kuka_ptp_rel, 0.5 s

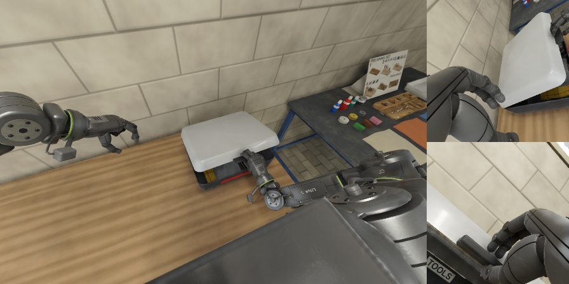R joints 20 68 -89 114 -78 -77 133, 404 -283 217, 83 0 -55, 55 1 83, 17, tips 13 24 105, 20 53 105, 6 53 105, -8 34 55, -18 33 50. L joints 99 56 -96 121 92 -48 6, 459 96 433, 3 -6 -100, -50 86 -7, 40, tips 13 -13 104, 20 -65 105, 6 -65 105, -8 -33 55, -18 -33 50. Torso joints 937. Base. Head -22 52. Camera 123 -29 780, 57 -23 -79, -37 -93 0

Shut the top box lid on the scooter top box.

R: PTP_REL {A1 -10.16, A2 -7.88, A3 8.52, A4 -12.74, A5 -8.18, A6 -0.65, A7 5.64}
R: GRIP(0.7)
L: PTP_REL {A1 0.03, A2 -0.01, A3 0.02, A4 -0.01, A5 0.05, A6 -0.04, A7 -0.01}
L: GRIP(39.9)
